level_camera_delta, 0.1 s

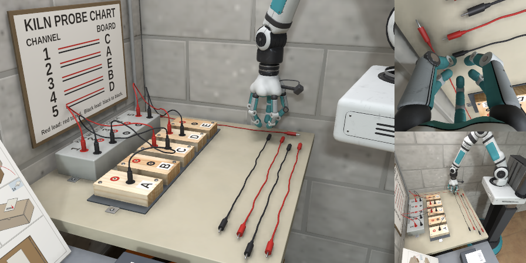R 209 411 1092, 0 100 -1, -100 0 5, 34, tips 0 -25 146, 24 -8 146, 14 20 146, -15 20 147, -23 -7 147. Base. Camera 468, 0 38 93, 100 0 0

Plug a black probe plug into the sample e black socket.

R505515495500500500499t500500500i500500500m501501500r500500500l500500500 B500500500
